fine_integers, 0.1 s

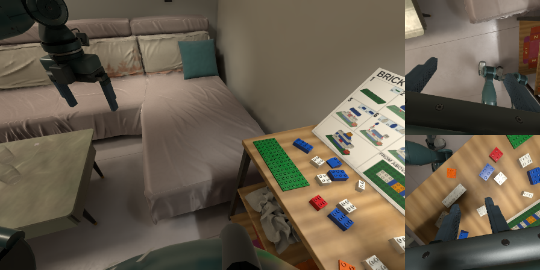R 310 -391 210, 1 26 -97, 100 -1 0, 41. L 453 363 254, 0 0 -100, 0 -100 0, 110. Base. Head 9 43. Camera 112 14 507, 72 12 -68, 16 -99 0
31039,-39089,21027,-20996,-20698,-2763,4080,45276,36292,25373,31397,9,-3,11000,0,0,0,1607,7513

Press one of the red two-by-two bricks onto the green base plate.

30975,-39124,21040,-21005,-20703,-2800,4080,45219,36250,25425,31414,7,-5,11000,598,-327,487,1606,7512
